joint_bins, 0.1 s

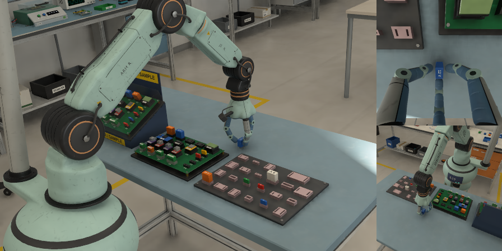R joints 6 41 88 1 43 -67, 548 -57 22, 1 0 -100, 50 87 1, 30, tips 0 -23 147, 20 11 146, -20 11 147. Torso joints 286. Base. Camera -528 -937 740, 62 66 -43, 69 -72 -9

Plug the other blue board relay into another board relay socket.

128 128 128 128 128 128 54 128 128 128 128 128 128 128 128 128 128 128 128 128
